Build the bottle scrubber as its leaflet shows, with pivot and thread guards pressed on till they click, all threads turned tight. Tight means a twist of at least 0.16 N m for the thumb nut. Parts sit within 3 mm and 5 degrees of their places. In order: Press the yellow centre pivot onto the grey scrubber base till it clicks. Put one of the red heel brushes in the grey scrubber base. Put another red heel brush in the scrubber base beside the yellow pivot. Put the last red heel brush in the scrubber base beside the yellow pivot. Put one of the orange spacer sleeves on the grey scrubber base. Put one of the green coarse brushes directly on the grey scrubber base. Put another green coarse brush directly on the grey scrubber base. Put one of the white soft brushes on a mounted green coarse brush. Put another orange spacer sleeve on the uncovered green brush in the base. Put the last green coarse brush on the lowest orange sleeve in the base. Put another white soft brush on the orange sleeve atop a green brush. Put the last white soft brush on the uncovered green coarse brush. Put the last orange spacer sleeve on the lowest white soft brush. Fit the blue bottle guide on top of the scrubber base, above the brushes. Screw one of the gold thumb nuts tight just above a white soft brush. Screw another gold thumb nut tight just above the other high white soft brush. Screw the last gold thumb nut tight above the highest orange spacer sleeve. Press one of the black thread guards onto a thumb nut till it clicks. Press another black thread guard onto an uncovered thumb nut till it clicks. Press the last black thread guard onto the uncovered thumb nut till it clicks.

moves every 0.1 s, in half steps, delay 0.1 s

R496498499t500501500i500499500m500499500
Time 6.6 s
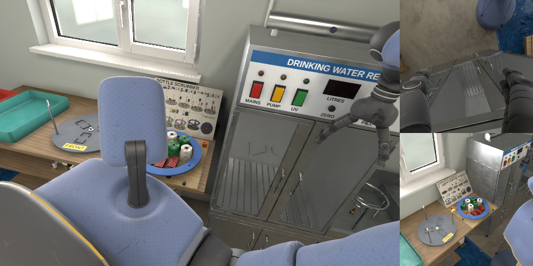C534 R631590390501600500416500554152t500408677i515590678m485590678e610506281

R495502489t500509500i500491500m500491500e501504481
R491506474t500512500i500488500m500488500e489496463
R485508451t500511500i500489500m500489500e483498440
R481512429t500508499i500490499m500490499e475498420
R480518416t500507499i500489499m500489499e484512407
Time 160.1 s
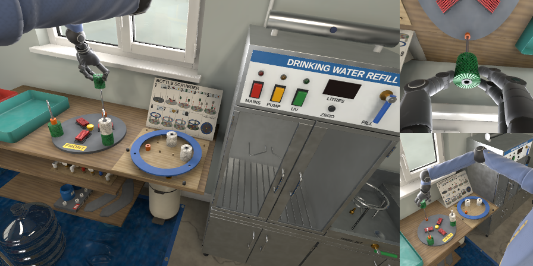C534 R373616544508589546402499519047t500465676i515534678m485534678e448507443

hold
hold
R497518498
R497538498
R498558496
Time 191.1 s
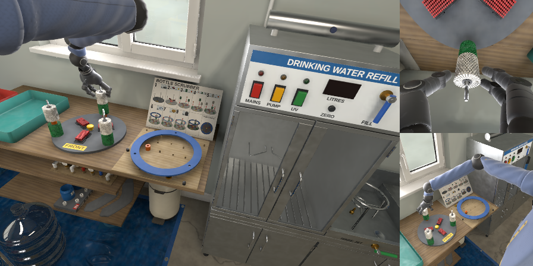C534 R373640543509587548402500519065t500456676i515543678m485542678e445520444

R496456481t500504500i500496500m500496500
R495430472500496500500t500512500i500488500m500488500
R498418467497492501500t500512500i500488500e533444494
R517446464496480499500t500512500i500488500m500488500
R537486463496468499500t500502500i500498500m500499500
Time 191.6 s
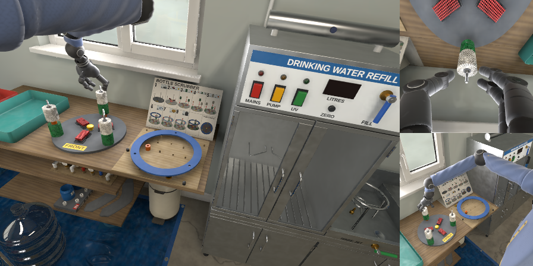C534 R373624537506588548401499514044t500466677i515533678m485532678e455509441

R554514459493464500500t500506499i500495499m500496500
R559522456493464500500t500504500i500495500m500496500
R561528452494464501500t500506499i500495499m500496499
R562532451494462501500t500502500i500498500m500498500e586504455
R565532450494462501500t500503500i500498500m500498500
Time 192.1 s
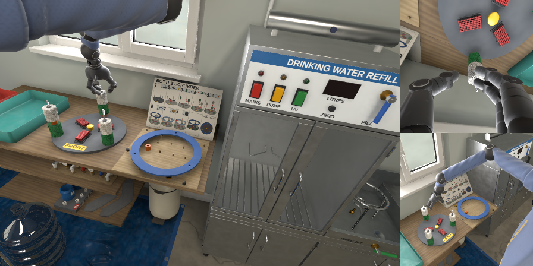C534 R388629525492590543402500480030t500474676i515526678m485527677e478509430

R564532452496464499500t500507498i500494499m500495499
R564534452494464498500t500501500i500499500m500500501e562502458
R562532451494462498500t500497501m500500501e557498459
R564532452496464499500e555500458
R564532452496464499500
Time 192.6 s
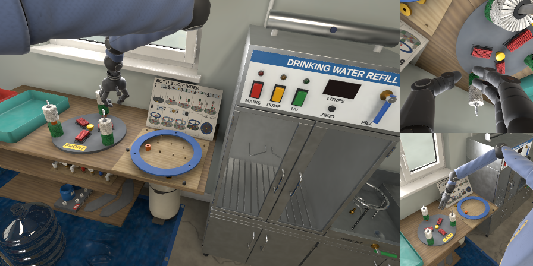C534 R406638512479592534415500447027t500475676i515524678m485525678e496509417

R561530452495464497500
R561530452495464497500
R561530452495464497500
R562532451497464498500e531496472
R561530452498464496500e527498475
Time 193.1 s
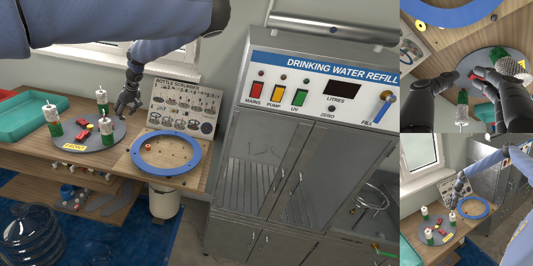C534 R423647499472594521438500421029t500474677i515524678m485525678e506509408

R560530454496464495500
R561532452496464495500
R560532454498464496500
R559532453498464496500
R556532456499464494500e526542469
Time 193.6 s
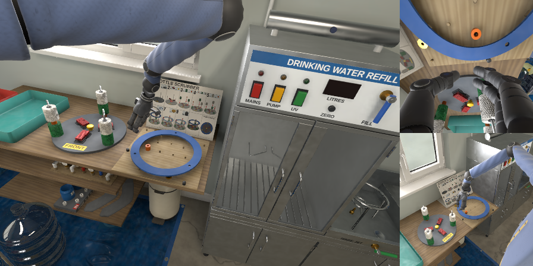C534 R441656486471595509469500405029t500474677i515524678m485525678e512509402

R551534460499466494500
R546536461498470496500e510524485
R526528476499476497500e502522497
R513522487499486497500e499520497
R503510495499494497500e497510501
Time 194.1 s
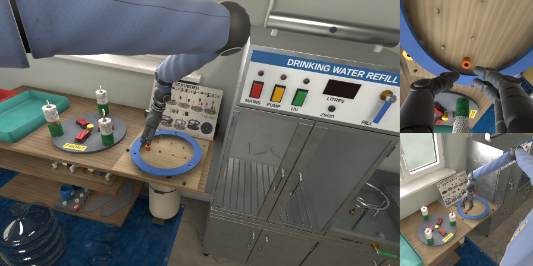C534 R452665477472596501497500400029t500474677i515524678m485525678e515518397

hold
R498500499
hold
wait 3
R497500501
hold
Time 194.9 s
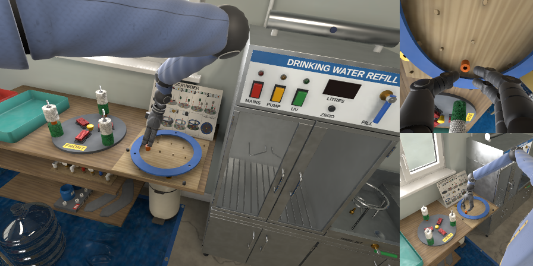C534 R453665476473596500498500400029t500474677i515525678m485525678e515518397

hold
hold
R497510501
R498524503
R498534503
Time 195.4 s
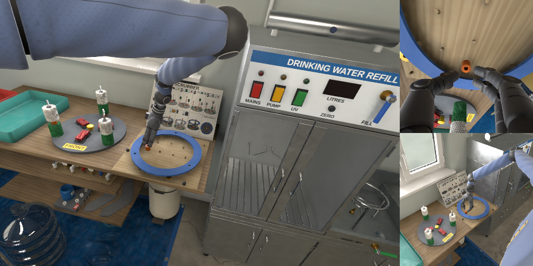C534 R453668477473596500498500400029t500474677i515524678m485525678e514520399

R497538501
R498532499
R498522496
R498510499
R498502499
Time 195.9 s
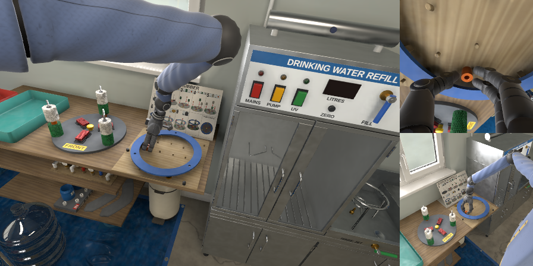C534 R453675478473596500498500400029t500474677i515524678m485525678e512524400

hold
Rt500504500i500497501m500495500
Rt500505500i500496501m500494500
Rt500505500i500495500
Rt500505500i500494500m500494500
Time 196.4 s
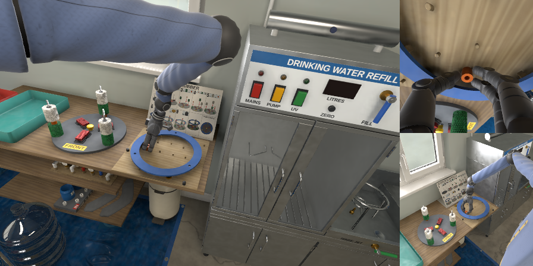C534 R453675478473596500498500400020t500478677i515521679m485520678e512524400

Rt500505500i500494500m500494500
Rt500501500i500494500m500499500
Rt500503499i500498499m500497499
Rt500507497i500496497m500495497
Rt500510496i500494497m500492497
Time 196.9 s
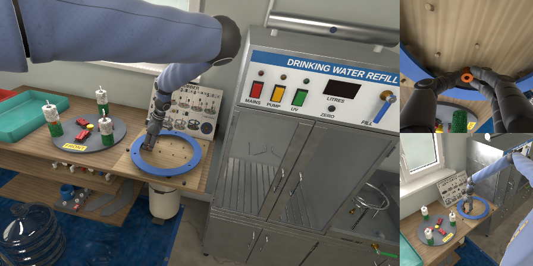C534 R453675478473596500498500400017t500479677i515518678m485518679e512524400

Rt500508497i500495498m500494498
hold
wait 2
Rt500508497i500494498
hold
Rm500494498
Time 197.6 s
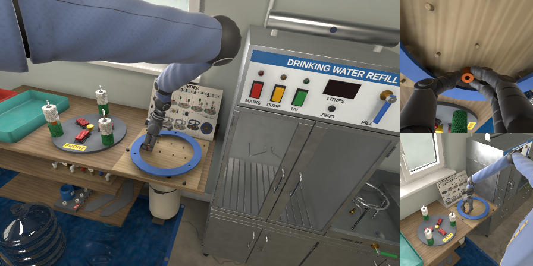C534 R453675478473596500498500400015t500480676i515518678m485518678e512524400

hold
R498496499t500508497
R498476499i500493498m500493498
R494456501500502500500t500509497
R472444517500514500500
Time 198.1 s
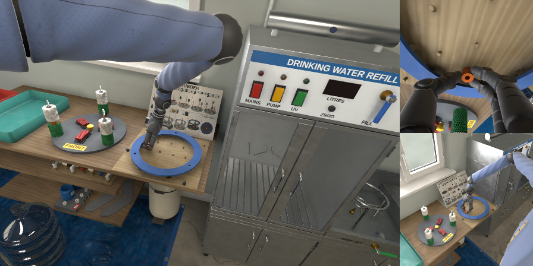C534 R452670478473596501497500400015t500480676i515518678m485517678e513522399

R449444533500528500500e492480512
R435450543500534500500i500492497m500493497
R433460546500536500500
R432468543500538500500
R429470544500538500500
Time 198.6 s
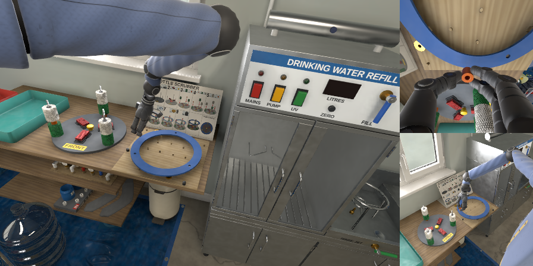C534 R436658490475596509466500406015t500480676i515518678m485517678e509519404

R432472543501536498500
R431472545501536498500
R433472546500536500500e458498541
R432472543500536500500
R434470540501538498500
